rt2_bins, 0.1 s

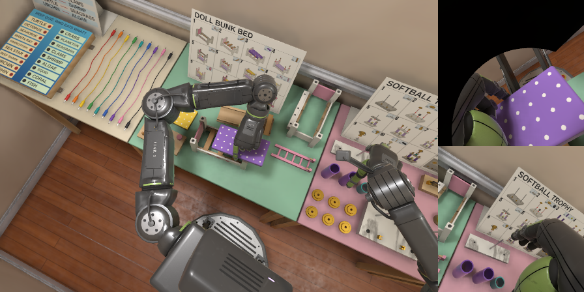R 477 -129 1090, 0 0 -100, 100 0 0, 96, tips 15 -12 123, 21 106 124, 4 106 125, -13 107 122, -28 104 102. L 382 183 951, 0 -1 -100, 97 26 -1, 60, tips 16 4 125, 15 -97 126, 7 -45 62, -10 -43 55, -22 -42 51. Base. Camera 108 64 1829, 24 19 -95, 59 -80 -1

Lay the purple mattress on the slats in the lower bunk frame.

0 128 128 128 128 128 128 0 128 128 128 128 128 128 128 128 128 128 128 128 128 128 128 128 142 120 128 128 128 135 128 128 128 128 128 128 128 128 128 128 128 128 128 128 128 128 128 128
